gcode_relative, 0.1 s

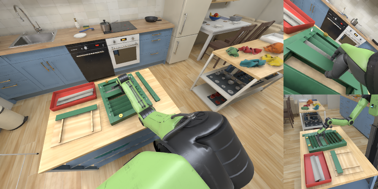R 657 -207 56, 0 -1 -100, 99 -13 0, 26, tips 15 18 124, 15 74 125, 7 44 68, -10 40 60. Base. Head -35 52. Camera 112 -43 675, 51 -35 -79, -57 -82 0

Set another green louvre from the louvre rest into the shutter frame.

G91 G1 X1.1 Y-0.3 Z-0.2 A0.0 B0.0 C0.0 S10.8
M100 (middle) 0.0 0.0 -1.5
